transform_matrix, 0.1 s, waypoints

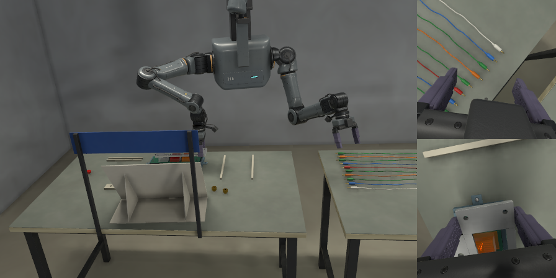R 303 -266 92, -1 1 -100, 99 -13 -1, 86. L 553 435 187, 39 14 -91, 34 -94 0, 94. Base. Camera 2117 -219 958, -91 0 -40, 3 100 -7
right matrix: 0.128 0.992 -0.010 0.303 0.992 -0.128 0.008 -0.266 0.007 -0.011 -1.000 0.092; gripper: 0.086
left matrix: 0.852 0.344 0.395 0.553 0.312 -0.939 0.144 0.435 0.420 0.000 -0.907 0.187; gripper: 0.094
base: 0.000 0.000 0.000

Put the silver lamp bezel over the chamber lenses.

right matrix: 0.133 0.991 -0.003 0.278 0.991 -0.133 0.003 -0.303 0.003 -0.004 -1.000 0.080; gripper: 0.076
left matrix: 0.857 0.340 0.388 0.553 0.307 -0.940 0.147 0.435 0.415 -0.006 -0.910 0.187
